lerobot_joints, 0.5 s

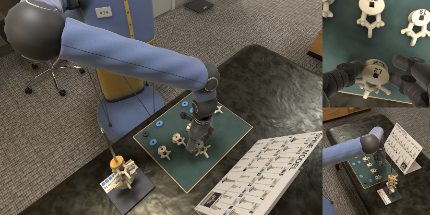R joints 109 6 -121 94 -59 17 61, 752 109 739, 0 2 -100, -45 89 2, 41, tips 0 -31 178, 15 35 178, -15 29 179. Torso joints 521. Base. Camera 1097 -185 1551, -56 23 -79, 41 91 -3
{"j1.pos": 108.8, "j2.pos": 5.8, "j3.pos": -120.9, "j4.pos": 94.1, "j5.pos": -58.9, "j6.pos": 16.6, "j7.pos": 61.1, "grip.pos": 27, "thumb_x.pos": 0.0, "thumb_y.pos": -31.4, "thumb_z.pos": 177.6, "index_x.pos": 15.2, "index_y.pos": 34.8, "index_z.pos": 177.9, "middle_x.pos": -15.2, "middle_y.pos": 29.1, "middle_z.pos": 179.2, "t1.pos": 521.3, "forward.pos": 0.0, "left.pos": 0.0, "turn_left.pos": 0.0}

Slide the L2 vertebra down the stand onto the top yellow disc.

{"j1.pos": 110.0, "j2.pos": 5.7, "j3.pos": -121.1, "j4.pos": 94.3, "j5.pos": -58.8, "j6.pos": 17.8, "j7.pos": 61.3, "grip.pos": 17, "thumb_x.pos": 0.0, "thumb_y.pos": -27.8, "thumb_z.pos": 176.3, "index_x.pos": 15.2, "index_y.pos": 34.7, "index_z.pos": 177.9, "middle_x.pos": -15.2, "middle_y.pos": 24.8, "middle_z.pos": 177.8, "t1.pos": 521.9, "forward.pos": 0.0, "left.pos": 0.0, "turn_left.pos": 0.0}
